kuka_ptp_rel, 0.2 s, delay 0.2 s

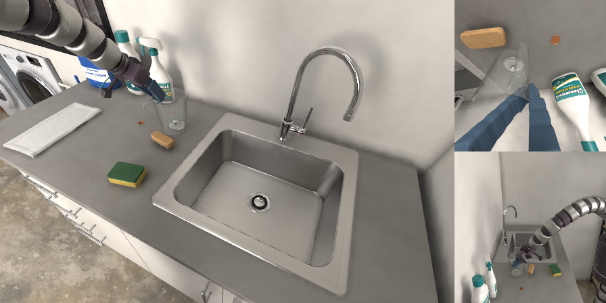R joints -3 19 -16 14 -15 12 52, 783 194 286, 56 -14 -82, 14 99 -7, 3. Torso joints 285. Camera 249 -342 720, 64 30 -70, 44 -90 2

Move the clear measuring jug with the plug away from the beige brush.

PTP_REL {A1 0.26, A2 0.59, A3 1.10, A4 -1.40, A5 -0.26, A6 1.23, A7 -2.81}
GRIP(0.0)
